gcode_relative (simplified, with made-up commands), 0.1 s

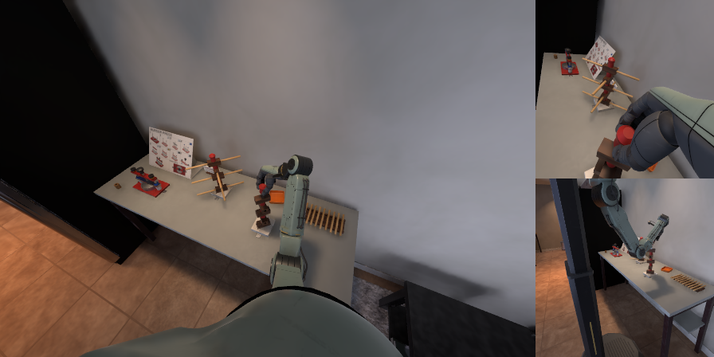R 592 264 345, -24 24 -94, 71 70 0, 20, tips 19 35 149, 31 73 150, 8 77 149, -14 52 68. Base. Head 23 46. Camera 105 32 968, 64 27 -72, 39 -92 0

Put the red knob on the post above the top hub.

G91 G1 X0.1 Y0.5 Z-2.0 A-1.1 B-0.9 C0.0 S5.0
